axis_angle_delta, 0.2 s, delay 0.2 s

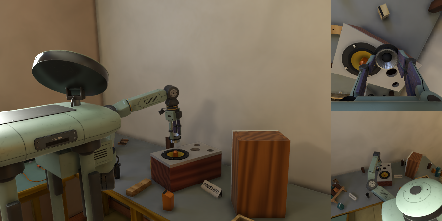R 796 114 238, 10 2 -99, 96 24 11, 54. Base. Camera -332 -899 701, 71 67 -21, 69 -73 -3

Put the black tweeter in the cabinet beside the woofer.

position: 4.8 -8.1 -0.6; rotation: -0.15 0.28 0.95 15.9; gripper: 4.5
base: 0.0 0.0 0.0
